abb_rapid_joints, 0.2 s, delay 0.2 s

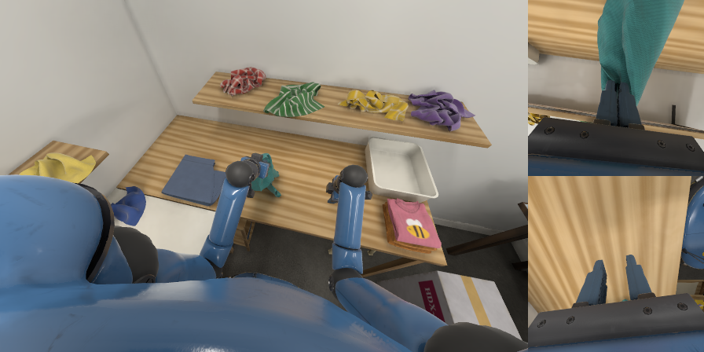R joints -5 12 109 -1 -110 -86, 526 -177 930, 21 1 -98, -98 -2 -21, 31. L joints -12 2 135 -3 -87 3, 533 131 1059, 76 -10 -65, 14 99 0, 7. Torso joints 696. Base. Camera 96 17 1611, 56 14 -82, 24 -97 0
T_ROB_R: MoveAbsJ [-5.3,12.3,109.1,-0.7,-109.6,-86.1], vmax, fine, tool0;
T_ROB_R: g_MoveTo 30.7;
T_ROB_L: MoveAbsJ [-12.0,1.8,134.6,-3.1,-86.9,3.0], vmax, fine, tool0;
T_ROB_L: g_MoveTo 6.8;
Set_torso [695.5];
Set_base [0.0,0.0,0.0];

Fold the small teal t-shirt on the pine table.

T_ROB_R: MoveAbsJ [-5.3,12.4,109.0,-0.7,-109.6,-86.1], vmax, fine, tool0;
T_ROB_L: MoveAbsJ [-12.0,1.8,134.6,-3.1,-86.9,2.9], vmax, fine, tool0;
T_ROB_L: g_MoveTo 5.7;
Set_base [2.1,0.0,0.0];
